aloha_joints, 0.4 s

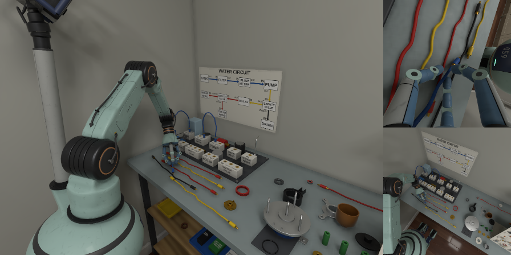R joints -30 45 92 -21 70 -133, 372 156 35, -31 -49 -81, -95 13 28, 19, tips 0 -17 147, 15 9 147, -16 9 146. Torso joints 274. Base. Camera -154 -593 590, 62 69 -38, 73 -68 -5
[-0.529, 0.793, 1.609, -0.360, 1.217, -2.318, 0.13, 0.000, -0.017, 0.147, 0.015, 0.009, 0.147, -0.016, 0.009, 0.146, 0.274, 0.000, 0.000, 0.000]

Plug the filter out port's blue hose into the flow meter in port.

[-0.529, 0.792, 1.610, -0.360, 1.216, -2.318, 0.05, 0.000, -0.009, 0.147, 0.009, 0.006, 0.147, -0.010, 0.005, 0.147, 0.274, 0.000, 0.000, 0.000]
